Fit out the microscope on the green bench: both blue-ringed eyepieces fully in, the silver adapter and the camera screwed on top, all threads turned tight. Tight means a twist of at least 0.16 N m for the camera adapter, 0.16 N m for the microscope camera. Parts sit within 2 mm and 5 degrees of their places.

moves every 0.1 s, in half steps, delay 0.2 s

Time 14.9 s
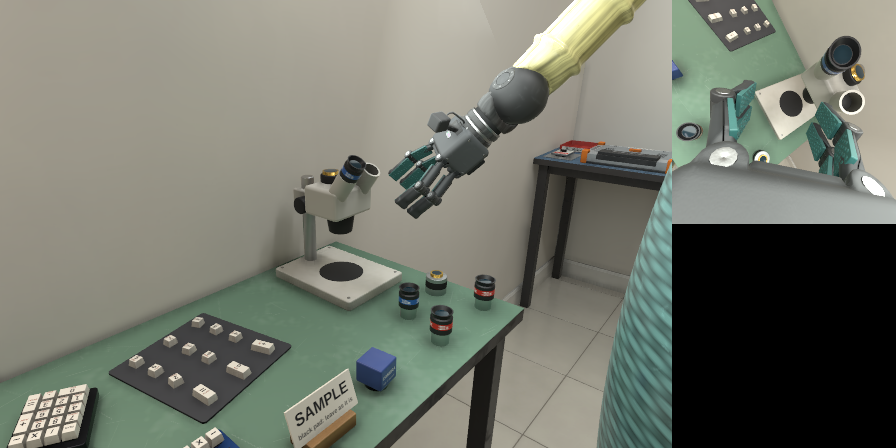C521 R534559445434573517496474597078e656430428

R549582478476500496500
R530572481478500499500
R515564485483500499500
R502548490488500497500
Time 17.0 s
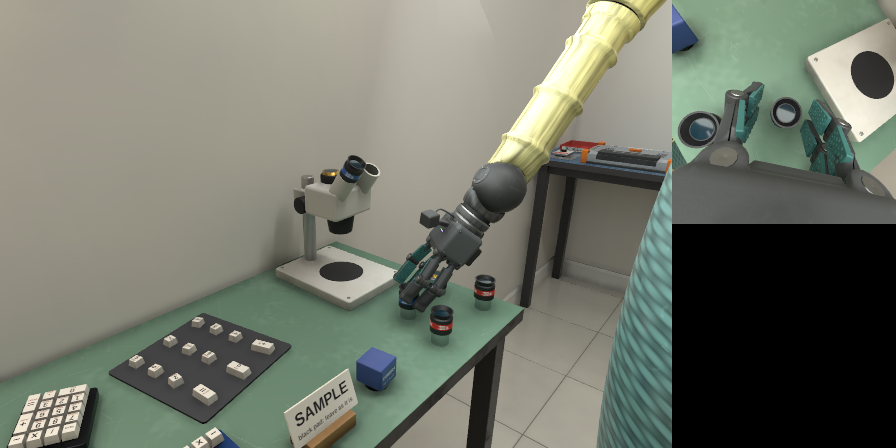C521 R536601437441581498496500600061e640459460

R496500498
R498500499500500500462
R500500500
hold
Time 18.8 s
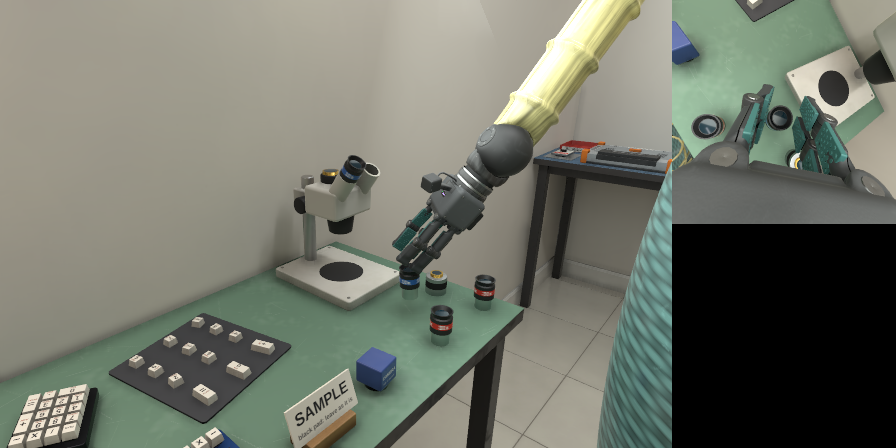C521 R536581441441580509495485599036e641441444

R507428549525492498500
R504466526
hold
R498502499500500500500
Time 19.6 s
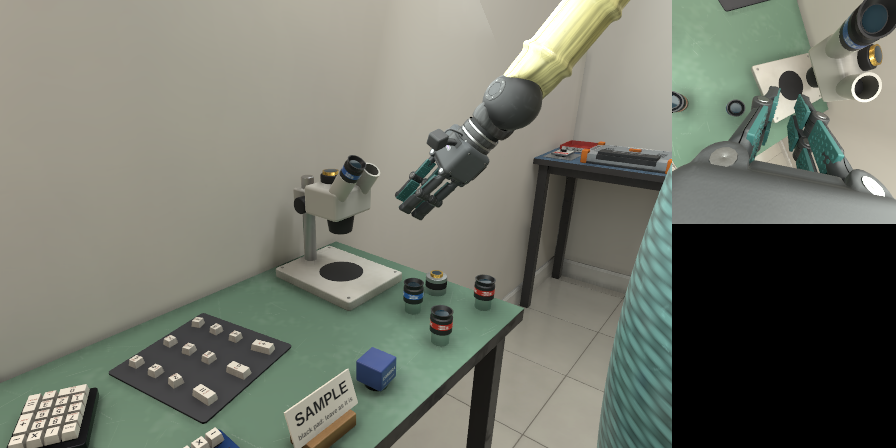C521 R537564451441577523489464593023e643424420

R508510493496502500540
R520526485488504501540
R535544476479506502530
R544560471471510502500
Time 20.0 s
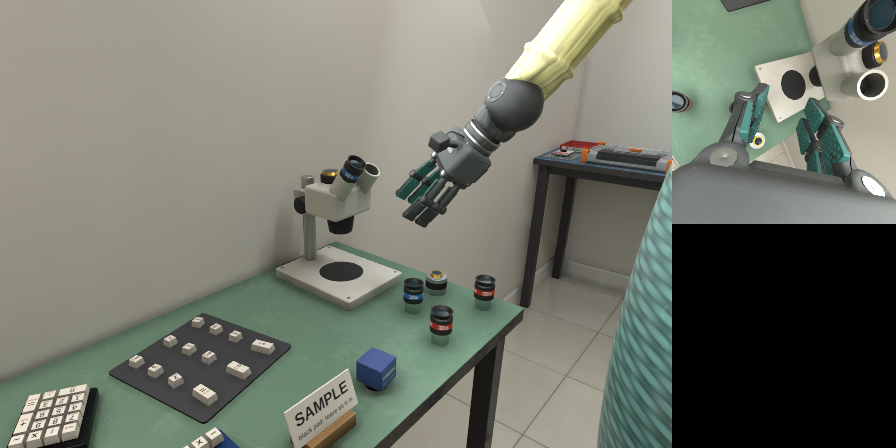C521 R538565450441578522490466593062e644425421

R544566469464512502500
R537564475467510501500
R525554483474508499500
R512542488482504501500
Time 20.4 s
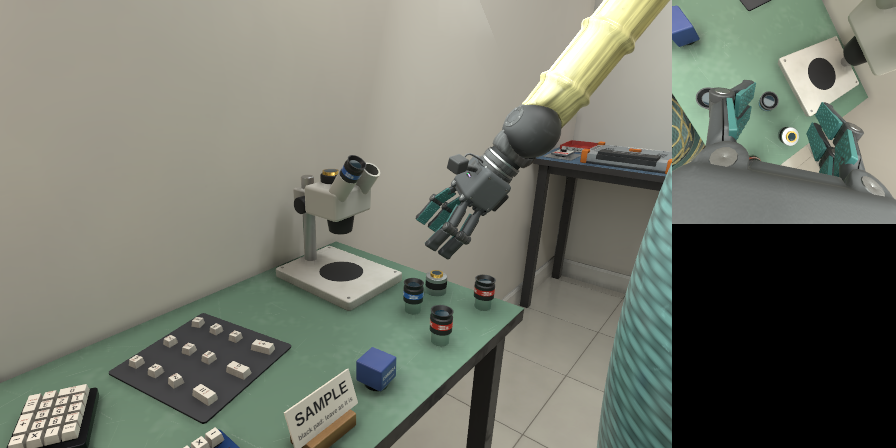C521 R547578444441580508497488599078e653435435

R501530494489502500500
R497518497
hold
R498500499
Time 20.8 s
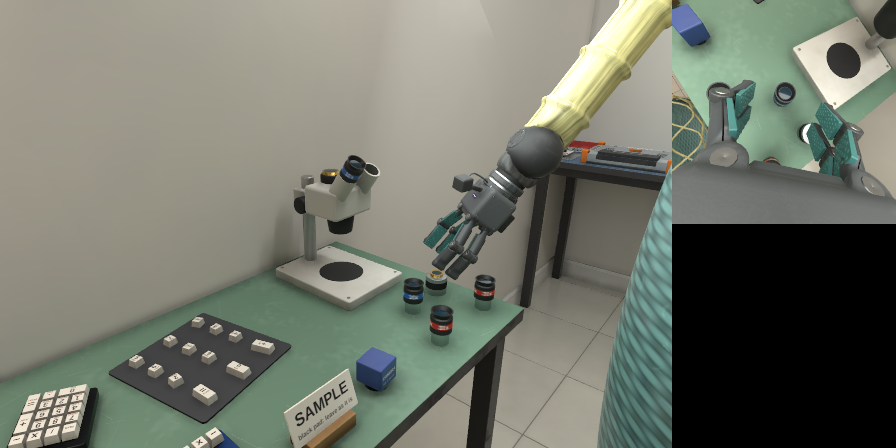C521 R550587442441581500500500600078e657444445

R500500500
hold
R498500499
hold
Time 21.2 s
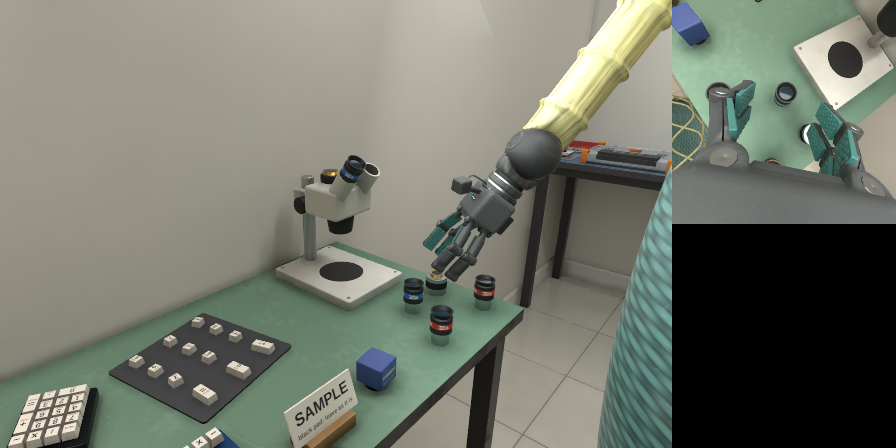C521 R549587442441581500500500600078e656445446

hold
R496504500500500500482
R488510501
R478524501499502502500
R467538501
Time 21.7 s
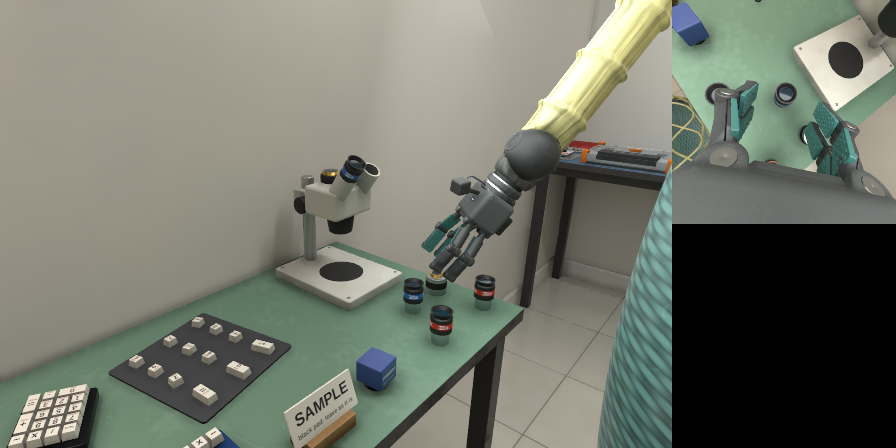C521 R549588442441581500500500600063e656445446

R464546502
R465546500
R470538498
R479528497
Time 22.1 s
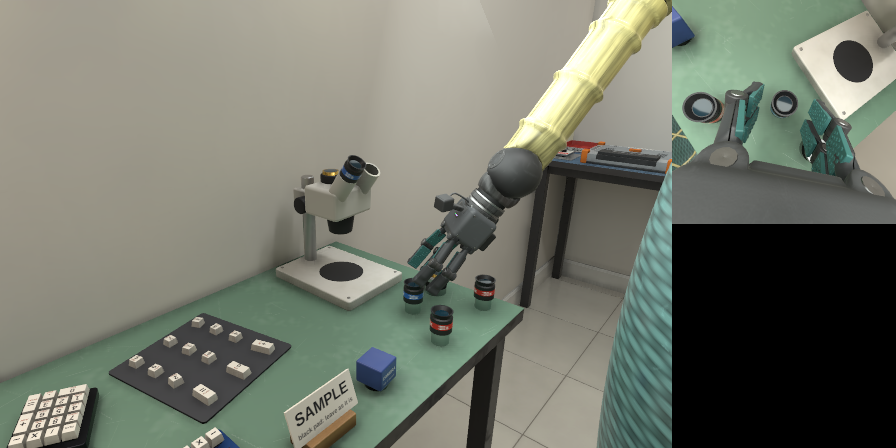C521 R542596442441581501501500600060e649453455

R487516499
R494508499
hold
hold
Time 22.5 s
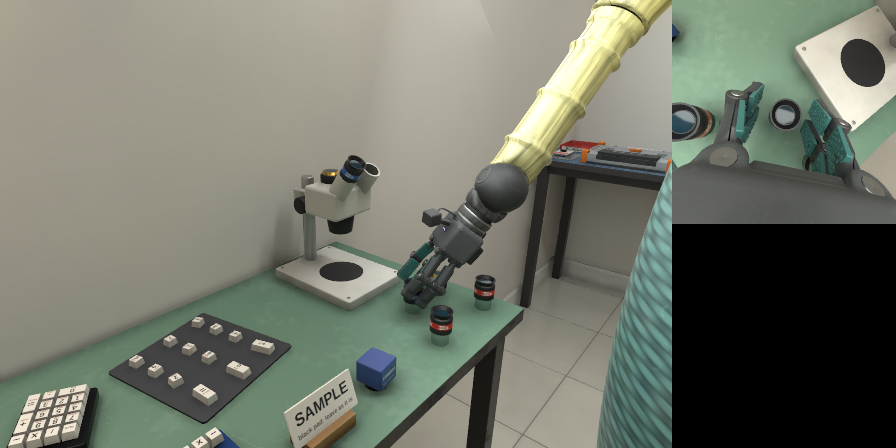C521 R538601442441580501501500600060e644460460

R500498500498500499462
hold
R498500499500500500500
hold
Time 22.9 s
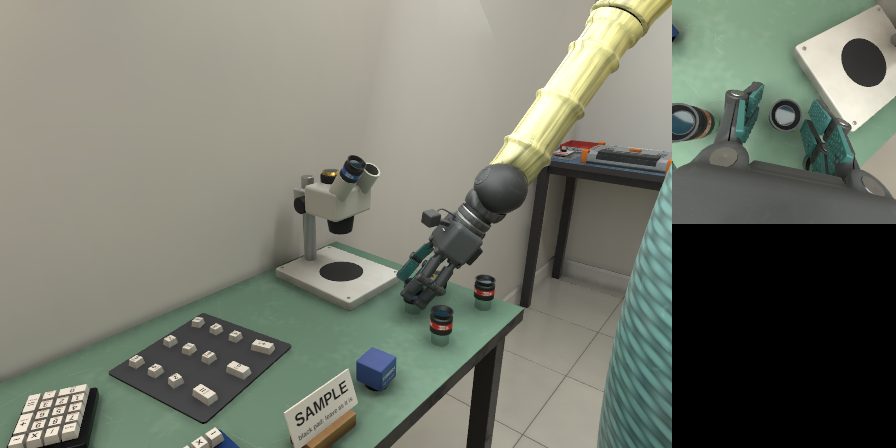C521 R538601442441581500501501600057e644461461

hold
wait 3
R501496498
R501486498
R500462500502500501500
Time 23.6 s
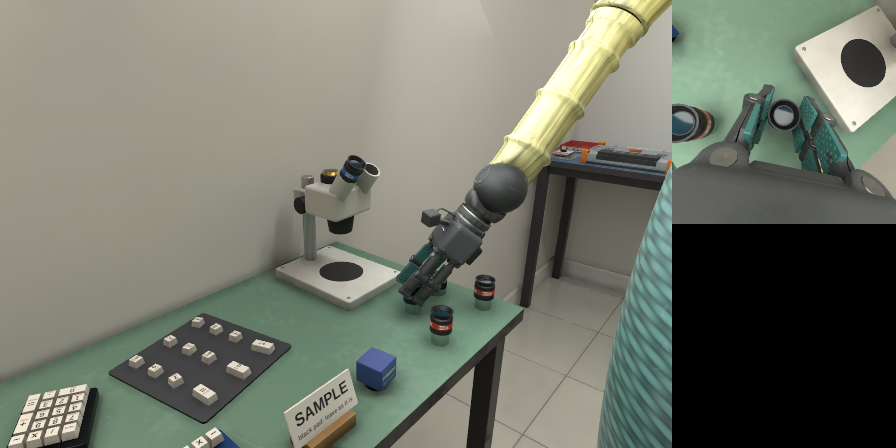C521 R538601442441580500501500600036e644461461

R500440500504498500500
R501418507515496500500e498410422
R501404518529496500500e494396401
R500400529538494497500
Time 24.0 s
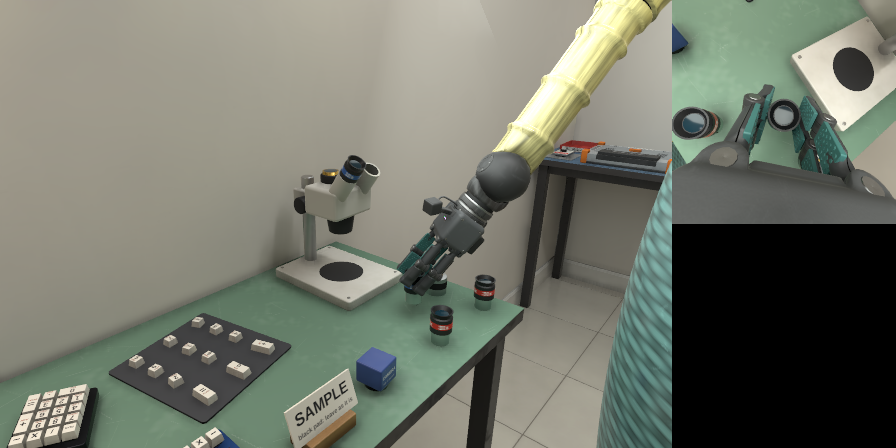C521 R538594442440580501501499600036e645453455

R503402538539492496500
R503404547535488496500
R505408553529486500500
R509416554522484505500
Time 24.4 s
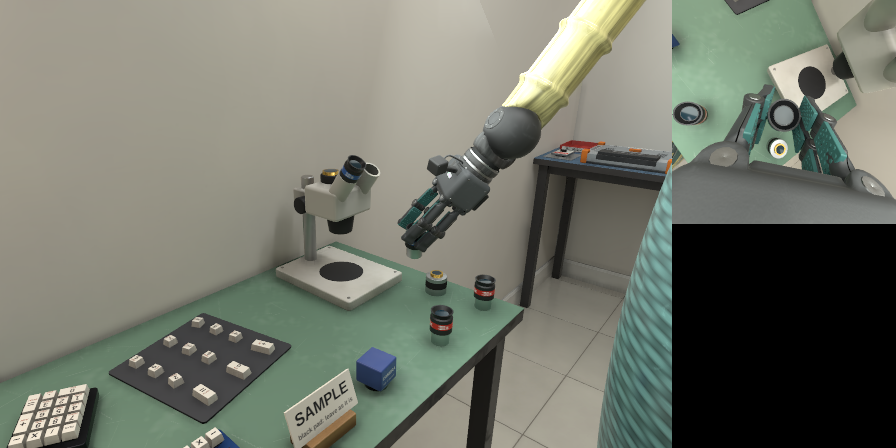C521 R538573448441579518495475597036e644432432

R512426556515484511500
R516440553511486516500
R519450546508488517500
R514458537507490514500
